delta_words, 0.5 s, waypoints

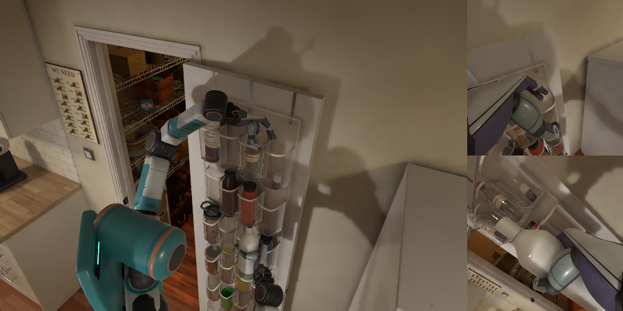R 56 918 797, -76 -1 65, 65 0 76, 42, tips 15 15 121, 20 80 123, 3 65 123, -13 71 119, -28 97 101. L 117 538 894, 45 87 -19, -63 16 -76, 60, tips 15 -10 122, 24 -87 123, 6 -83 123, -8 -31 78, -18 -32 71. Camera 2395, 1 55 83, 100 -2 0

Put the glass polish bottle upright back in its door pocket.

R left 23 up 73 away 22 cw 2 close 15t501532492i500485499m502481492r500496499l500500500 L left 32 up 11 near 23 tipnear 23 cw 10 tipright 14 close 8t500497500i500506500m500503500r500500499l500500500
